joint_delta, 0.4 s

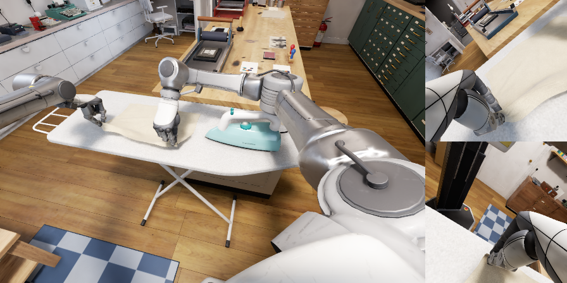R joints 64 48 -62 72 -65 91 82, 591 -170 931, 0 0 -100, -66 76 0, 0, tips 17 44 135, 18 58 136, 7 48 68, -11 46 60. L joints 84 28 -82 58 97 -44 -6, 835 32 933, 0 1 -100, -65 76 1, 0, tips 17 -44 133, 19 -59 134, 7 -48 68, -11 -46 61. Torso joints 712. Camera 127 -46 1411, 58 -37 -73, -53 -85 0

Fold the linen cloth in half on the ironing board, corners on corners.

R488490497587488451578501t503525489i505473489m500500500r500499501 L482616468682445540591500t501483493i502516493m500501501r500500501 T502
